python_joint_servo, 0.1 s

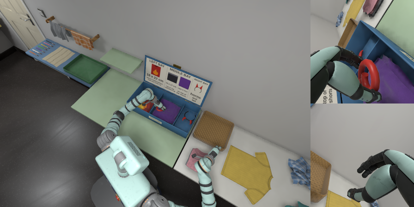R joints 44 54 -16 126 56 -98 78, 547 -237 312, 50 0 -87, 87 1 50, 35, tips 12 16 105, 18 63 106, 3 63 105. L joints 40 45 -3 92 104 -105 -19, 551 298 178, 23 9 -97, -36 93 0, 62, tips 13 -4 105, 17 -78 106, 4 -78 105. Torso joints 261. Base. Camera 23 -254 1385, 36 42 -83, 76 -65 1
right.servo_j([0.773, 0.948, -0.282, 2.199, 0.975, -1.710, 1.365])
right.gripper.move(0.035)
right.move_thumb(0.012, 0.016, 0.105)
right.move_index(0.018, 0.063, 0.106)
right.move_middle(0.003, 0.063, 0.105)
left.servo_j([0.697, 0.793, -0.055, 1.597, 1.814, -1.827, -0.328])
left.gripper.move(0.062)
left.move_thumb(0.013, -0.004, 0.105)
left.move_index(0.017, -0.078, 0.106)
left.move_middle(0.004, -0.078, 0.105)
torso.move(0.261)
base.move(0.000, 0.000, 0.000)

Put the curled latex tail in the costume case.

right.servo_j([0.771, 0.949, -0.282, 2.202, 0.975, -1.711, 1.366])
right.move_thumb(0.013, 0.015, 0.105)
left.servo_j([0.628, 0.849, 0.008, 1.614, 1.856, -1.829, -0.348])
left.gripper.move(0.046)
left.move_thumb(0.014, -0.015, 0.105)
left.move_index(0.017, -0.069, 0.106)
left.move_middle(0.004, -0.075, 0.105)
base.move(0.000, -0.012, -0.036)
